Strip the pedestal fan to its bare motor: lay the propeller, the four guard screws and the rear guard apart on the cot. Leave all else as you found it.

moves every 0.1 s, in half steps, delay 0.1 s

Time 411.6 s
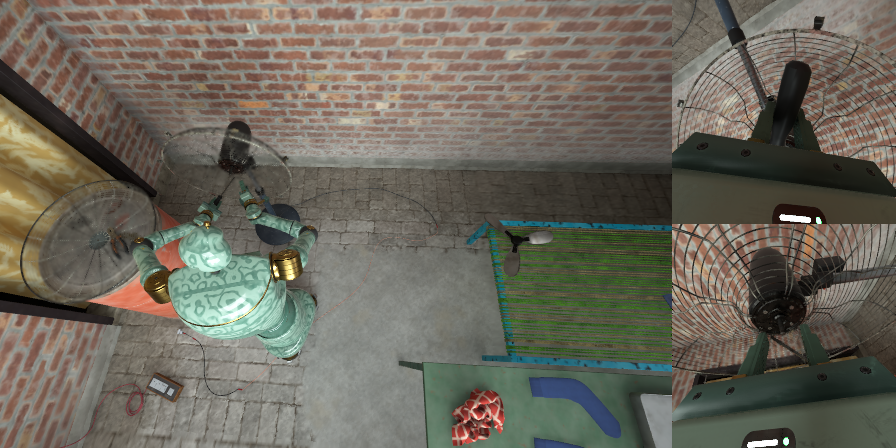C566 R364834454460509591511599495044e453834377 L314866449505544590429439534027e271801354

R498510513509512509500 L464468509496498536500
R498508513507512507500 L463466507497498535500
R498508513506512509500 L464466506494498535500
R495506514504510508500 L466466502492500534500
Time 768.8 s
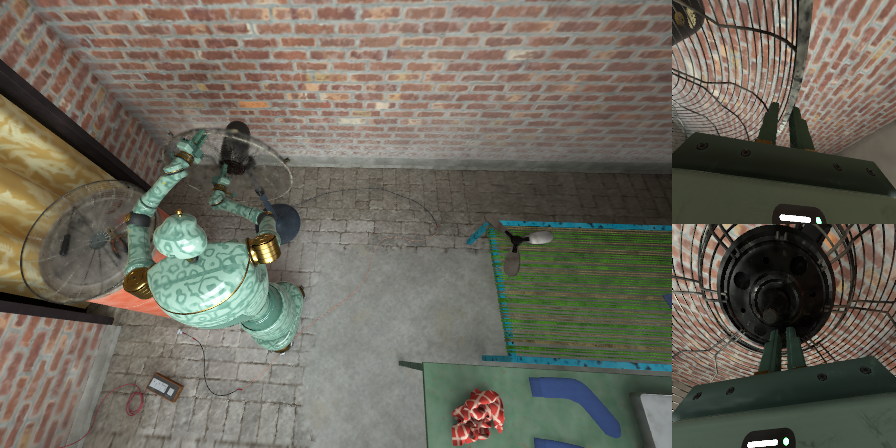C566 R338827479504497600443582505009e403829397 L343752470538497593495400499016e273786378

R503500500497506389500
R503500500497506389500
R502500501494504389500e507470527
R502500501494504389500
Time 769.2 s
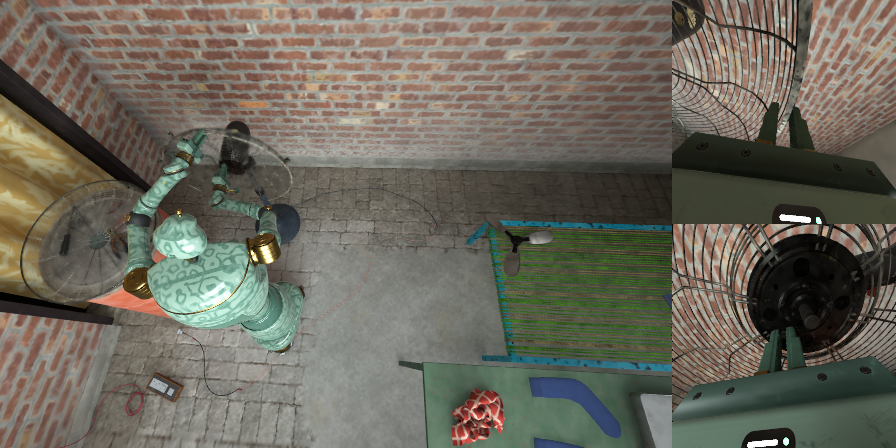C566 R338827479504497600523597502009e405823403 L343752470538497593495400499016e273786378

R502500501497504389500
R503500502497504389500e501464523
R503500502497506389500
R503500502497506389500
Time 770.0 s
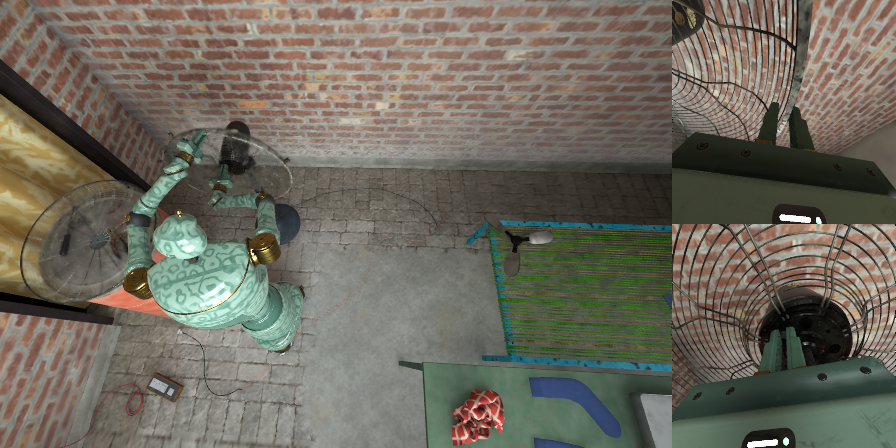C566 R338827479504497600594467495008e404808411 L343752470538497593495400499016e273786378

R503500502497506389500e487458515
R503500502497506389500
R503500502495504398500
R503500502496502438500
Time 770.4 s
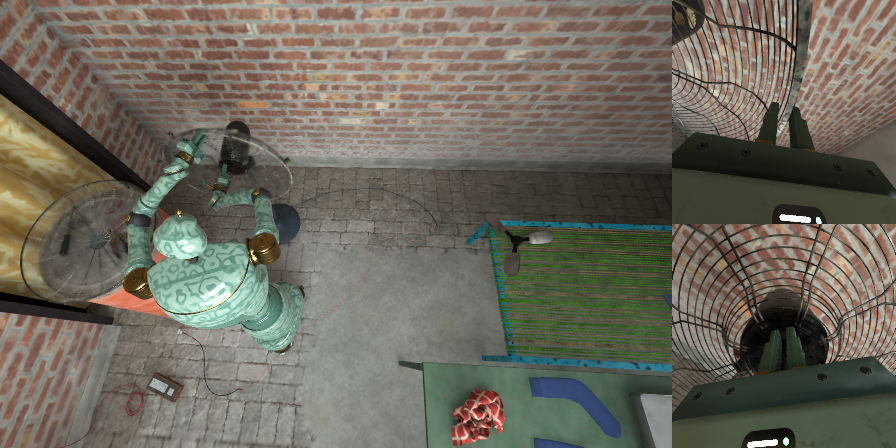C566 R338827478504497600541409495008e402800414 L343752470538497593495400499016e273786378

R505500504498502476500
hold
hold
R503500502499498549510
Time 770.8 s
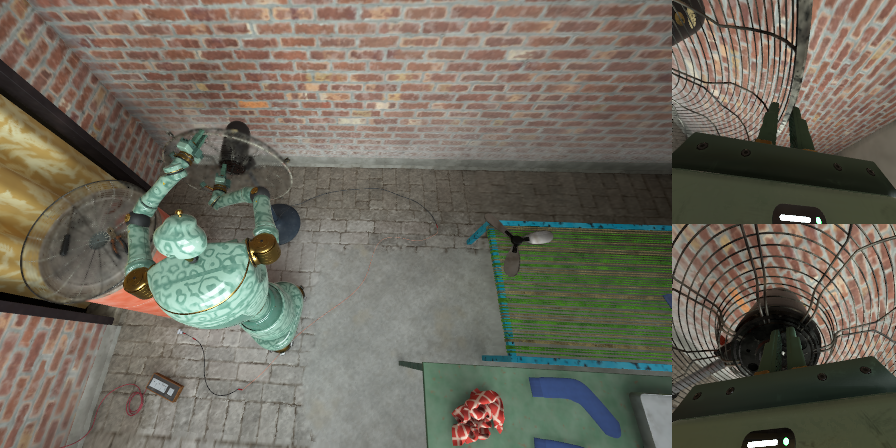C566 R338827478504497600530405496008e401799414 L343752470538497593495400499016e273786378

R503500502502496596500e513528492
R503500502502496613500
R500498497505496612500
R498498496505496612500
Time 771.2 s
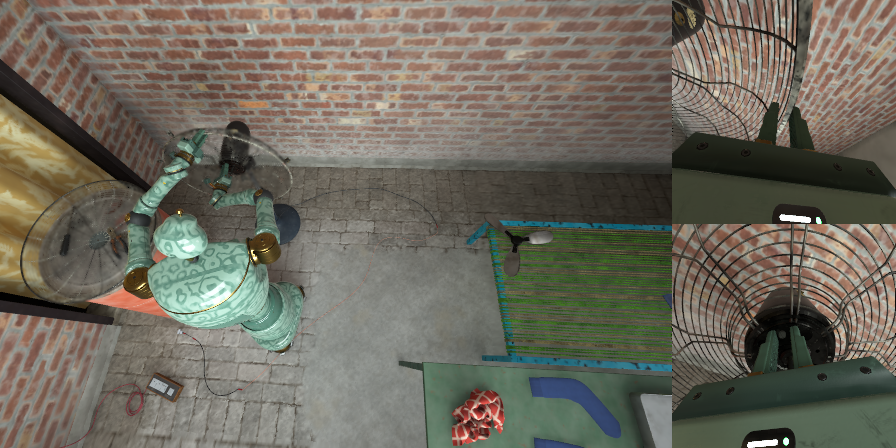C566 R338827479504498600588452495018e404807412 L344752471538498593495400499016e274786378

R500498497503496611500e508536486
R500500497503496611500
R500498497504496610500
R500498497504496610500e503534482
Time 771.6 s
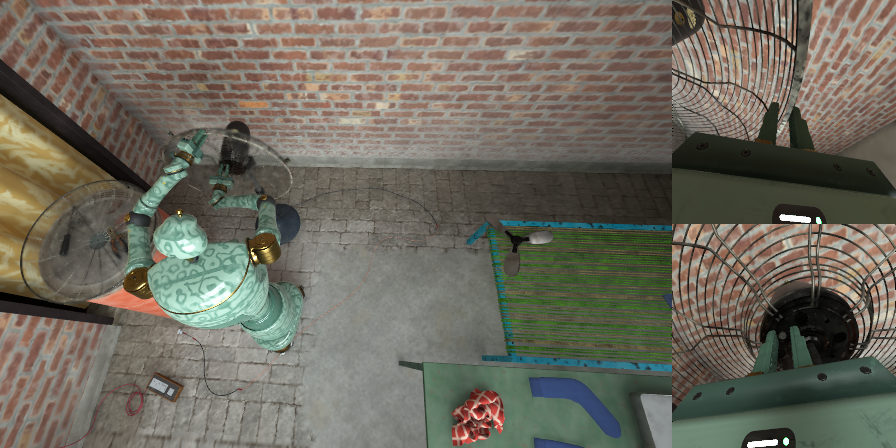C566 R338827479504498600594533497018e405815408 L343752471538498593495400499016e273786378

R500498497503496611500
R500498497505496612500
R500498497506496611500e496530478
R500498497504496610500
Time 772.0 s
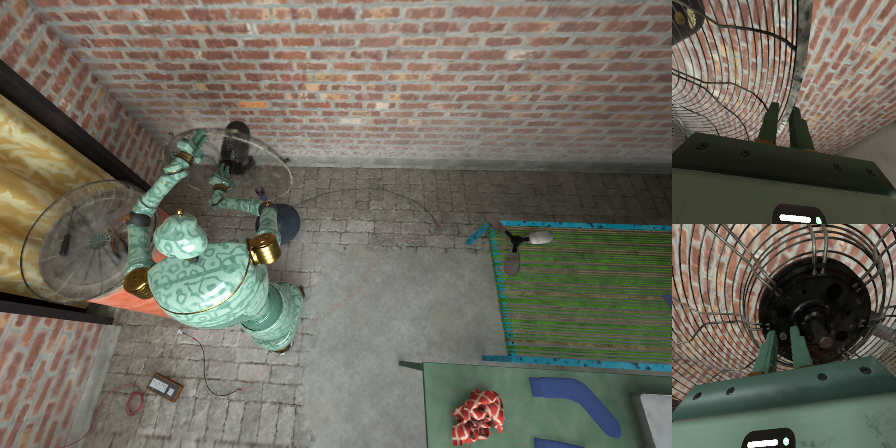C566 R338827479504497600538592501018e405822404 L343752471538498593495400499016e273786378

R500498497503496611500
R500500497503496611500e494528478
R500498497504496610500
R500498497503496611500
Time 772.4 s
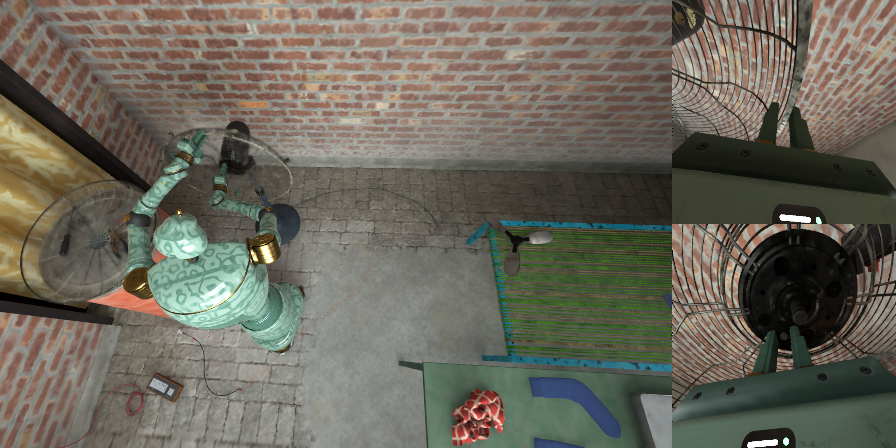C566 R338827479504498600457590504018e404828399 L343752471538498593495400499016e273786378

R500498497503496611500e490522476
R500498497505496612500
R500498497504496610500
R501500498504496610500e486518475
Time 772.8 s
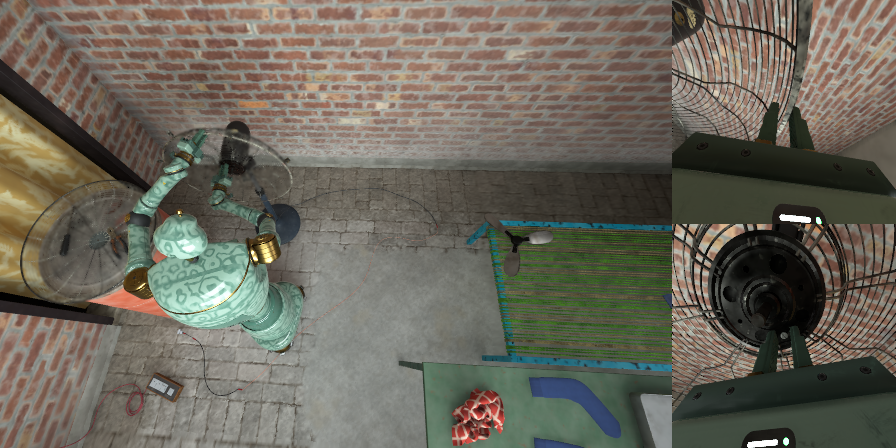C566 R338827479504498600404528504018e401833393 L343752471538498593495400499016e273786378

R500498497504496610500
R500498497503496611500
R500498497503496611500e485512477
R498498499504496610500
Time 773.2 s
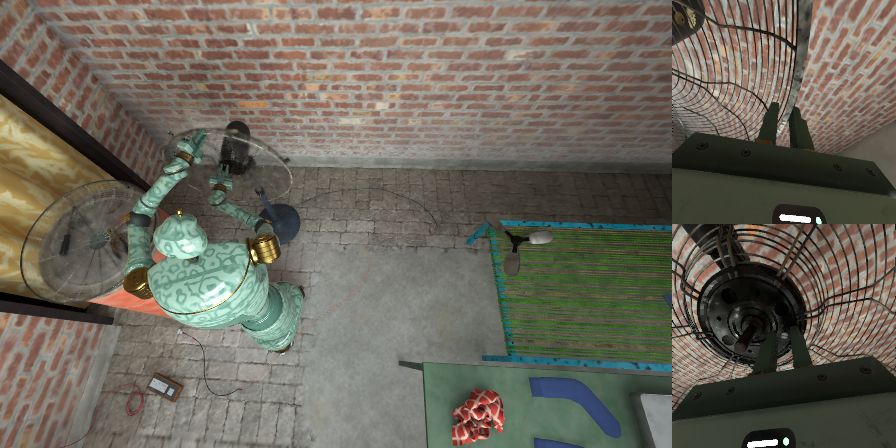C566 R338827479504498600410457503018e399836388 L343752471538498593495400499016e273786378

R500498500505496602500
R500498497503498564500
R500498497502500524500
hold
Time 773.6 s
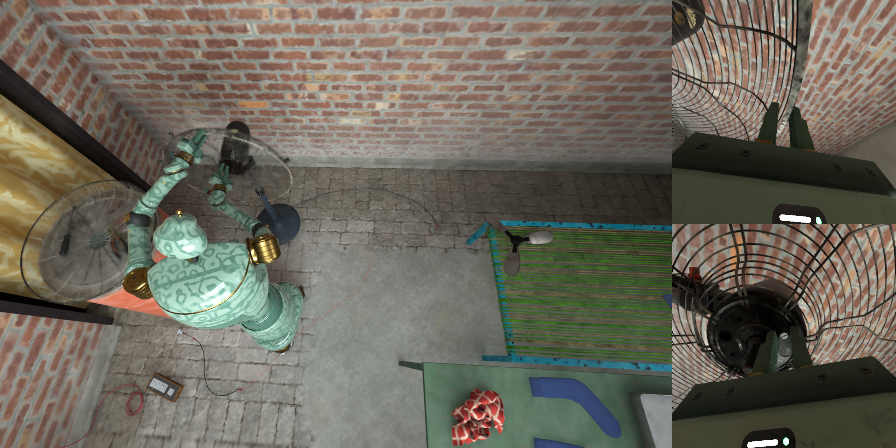C566 R338827479504497600450414500018e396838384 L343752470538498593495400499016e273786378

R501498498
R501498498499500492481
R501498498497502453500e512496514
R500498497498502412500
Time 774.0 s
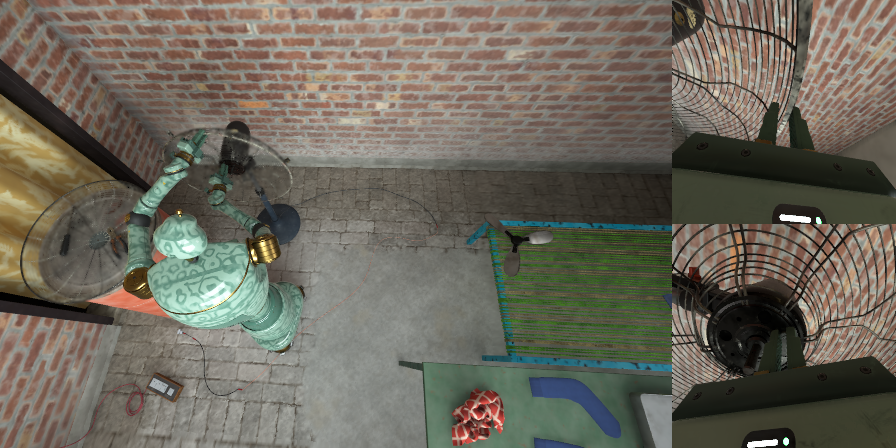C566 R338827479504498600445417500009e396838384 L343752470538498593495400499016e273786378

R500498497497504392500
R501500498497504389500e517484527
R501500498497504389500
R501500498497504389500
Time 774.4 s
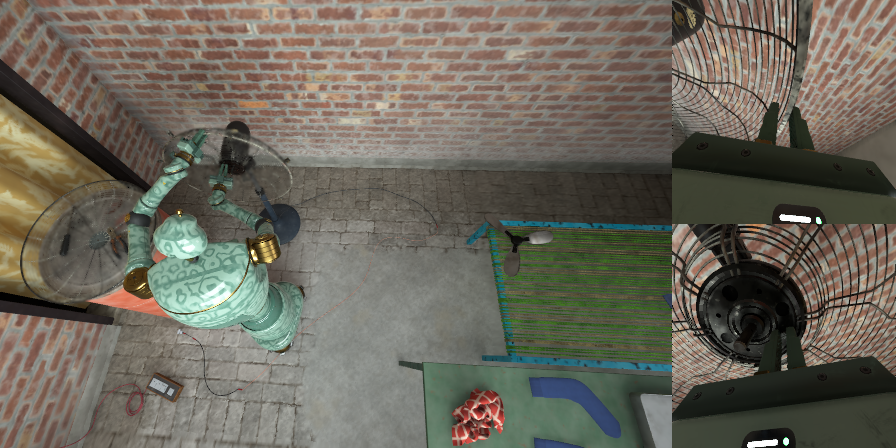C566 R338827479504497600402481503009e399835389 L343752471538498593495400499016e273786378

R501500498497504389500e514482528
R501500498497504389500
R501500498495504388500
R501500498496506390500e510476527
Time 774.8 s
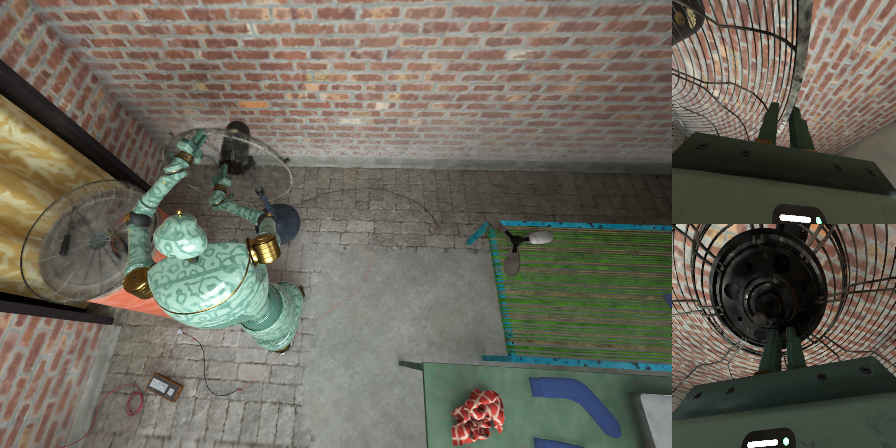C566 R338827479504497600428569505009e403830396 L343752471538498593495400499016e273786378

R501500498496506390500
R501500498497504389500
R501500498497504389500
R501500498497504389500e506468526
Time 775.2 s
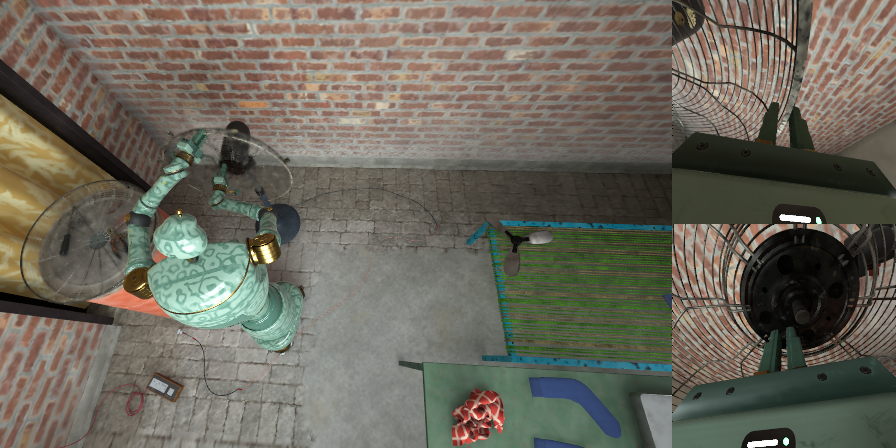C566 R338827479504497600502600503009e405825401 L343752470538497593495400499016e273786378

R501500498494504389500
R501500498496504390500
R503500500497504389500
R503500500497504389500e499464522
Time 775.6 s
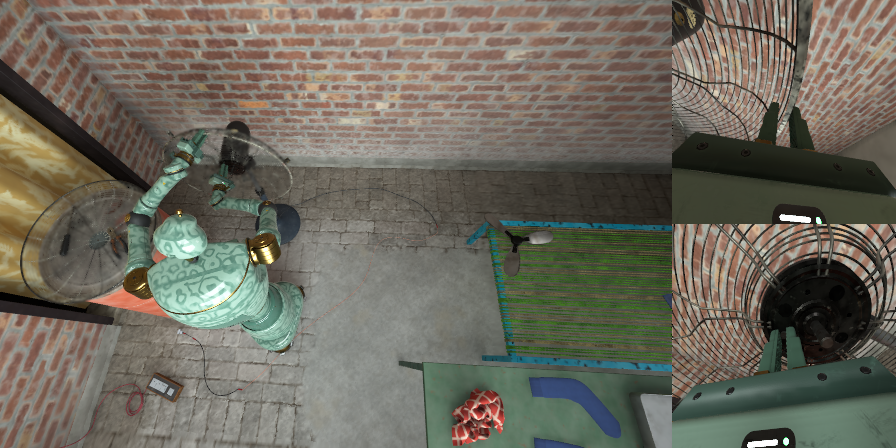C566 R338827479504497600569573500009e405820405 L343752470538497593495400499016e273786378

R503500500496506390500
R502500501496506390500
R502500501497504389500e493462520
R502500501496504390500
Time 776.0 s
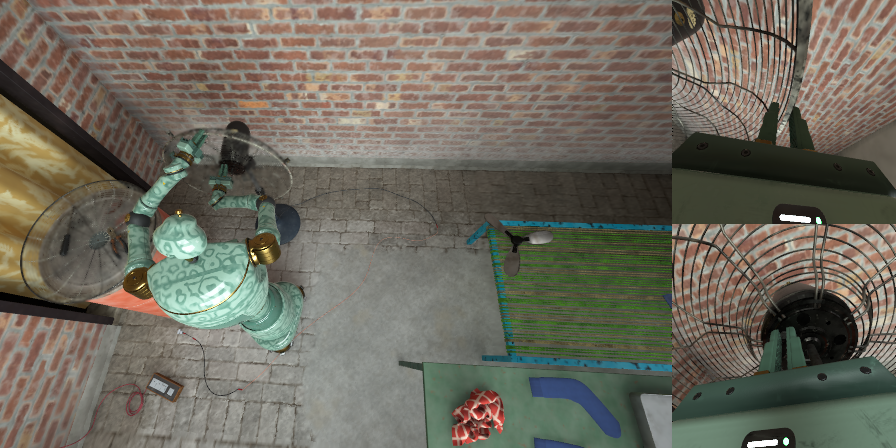C566 R338827479504497600599487496009e405810410 L343752470538497593495400499016e273786378

R502500501496506390500
R502500501496506390500
R502500501494504389500e488458513
R502500501494504396500
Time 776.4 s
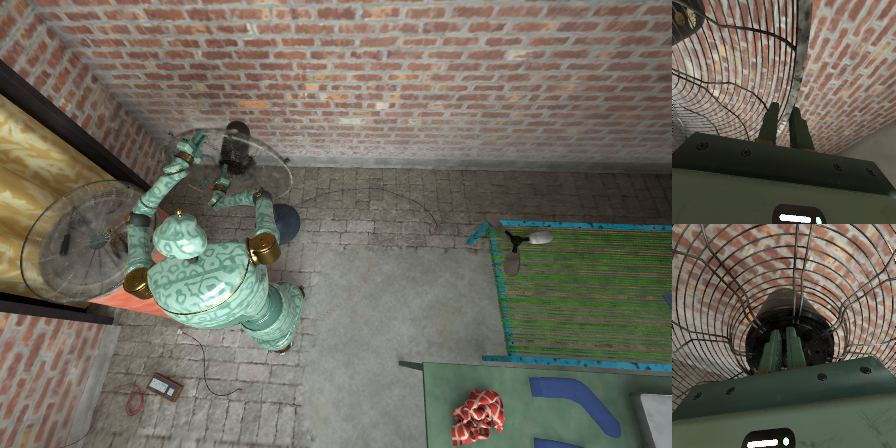C566 R338827478505497600565424494009e403805412 L343752470538497593495400499016e273786378

R502500501497502436500
R502500501499500477500
hold
hold
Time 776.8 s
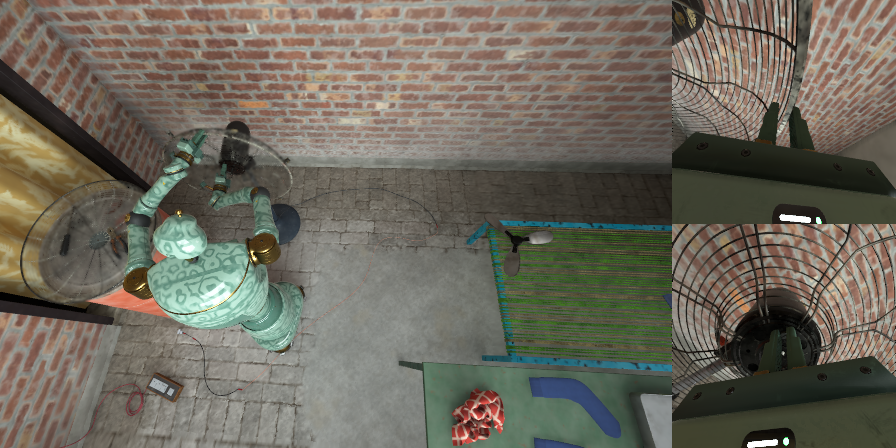C566 R338827478504497600530405495009e401799414 L343752470538498593495400499016e273786378

R502500501499498549510
R502500501501496594509
R498498499503496611500e510536490
R498498496505496612500
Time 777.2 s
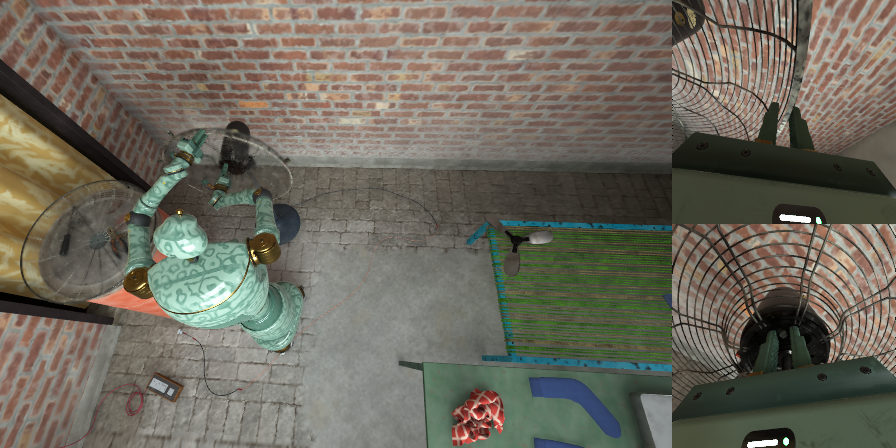C566 R338827479504498600575434495018e403805413 L344752471538498593495400499016e274786378

R498498496505496612500
R500498497505496612500
R501498498505496612500e505532484
R501498498504496610500
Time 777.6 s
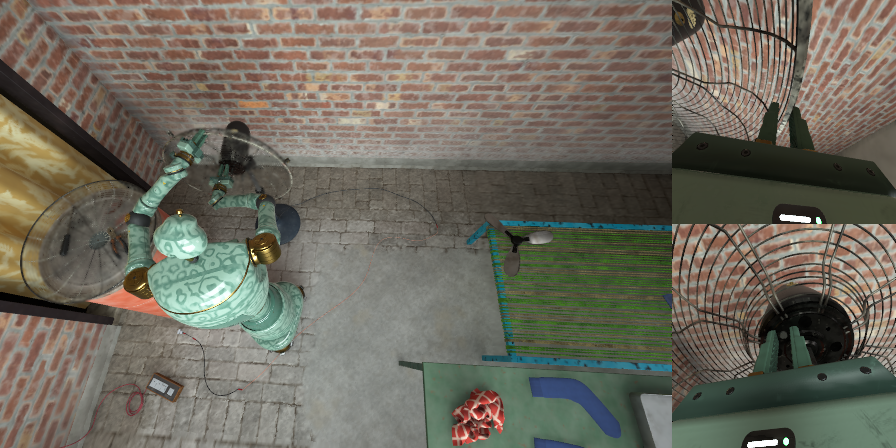C566 R338827479504498600599513496018e405813409 L343752471538498593495400499016e273786378

R500498497504496610500
R498500496503496611500
R500498497503496611500e500530483
R500498497506496611500
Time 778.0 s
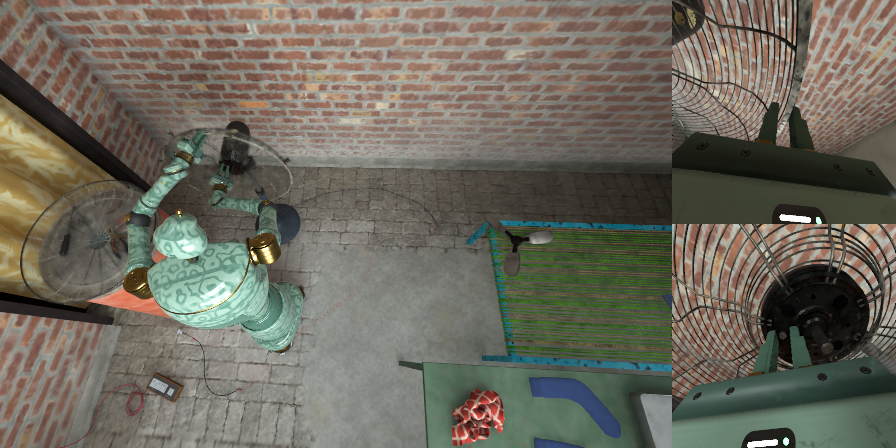C566 R338827479504498600556583499018e405820405 L343752470538498593495400499016e273786378

R500496497506496611500
R500498497503496611500
R500498497504496610500e494524478
R500498497504496610500
